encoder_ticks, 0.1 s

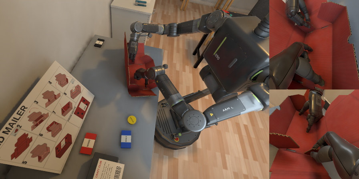R joints 26 47 -14 88 88 -79 -62, 457 -309 806, 5 10 -99, 33 94 11, 0, tips 13 41 124, 17 52 125, 7 45 61, -10 42 56, -22 42 51. L joints 58 7 -78 86 46 -57 14, 426 -146 773, 1 -1 -100, -46 89 -1, 72, tips 13 13 123, 14 -104 124, 7 -44 74, -10 -40 66, -22 -39 59. Torso joints 267. Base. Camera 651 393 1503, -19 -53 -83, -98 18 10
2346,2583,1886,3046,3047,1146,1337,0,13,41,124,17,52,125,7,45,61,-10,42,56,-22,42,51,2707,2125,1158,3027,2567,1402,2207,72,13,13,123,14,-104,124,7,-44,74,-10,-40,66,-22,-39,59,267,0,0,2048

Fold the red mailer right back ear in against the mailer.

2353,2574,1876,3022,3039,1146,1328,0,19,68,110,22,25,110,7,45,62,-10,42,56,-21,41,51,2697,2126,1153,3016,2559,1410,2211,57,20,0,126,14,-92,126,7,-44,74,-10,-40,66,-21,-39,59,266,0,0,2048
